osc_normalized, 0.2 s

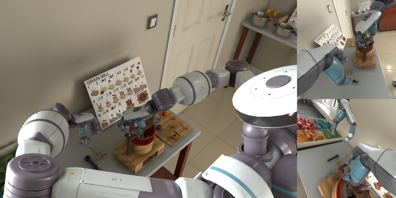R 601 -1 985, 1 8 -100, 87 50 5, 0, tips 24 43 133, 27 72 136, 9 55 85. L 678 161 1004, -27 -14 -95, -47 89 0, 56, tips 21 -20 153, 30 -97 155, 5 -96 155. Base. Camera -22 675 1992, 47 -59 -65, -72 -69 11

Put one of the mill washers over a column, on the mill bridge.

[0.000, 0.000, 0.000, 0.000, 0.000, 0.000, 1.00, 0.000, -0.013, 0.006, 0.000, 0.013, 0.006, 0.000, 0.000, 0.000, 0.000, 0.000, 0.000, 0.000, 0.000, 0.000, 0.06, 0.000, 0.000, 0.000, 0.000, 0.000, 0.000, 0.000, 0.000, 0.000, 0.000, 0.000, 0.000]
